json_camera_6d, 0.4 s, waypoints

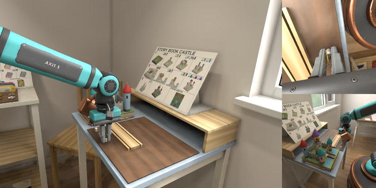R -141 176 747, -4 96 29, -84 12 -54, 11. Camera 415, 4 -96 -29
{"arm": {"position": [-0.141, 0.176, 0.747], "rotation": [0.548, 0.264, -0.794, -0.835, 0.123, -0.536], "gripper": 0.011}}

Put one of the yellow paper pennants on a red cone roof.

{"arm": {"position": [-0.134, 0.015, 0.723], "rotation": [0.548, 0.264, -0.794, -0.835, 0.124, -0.535], "gripper": 0.008}}
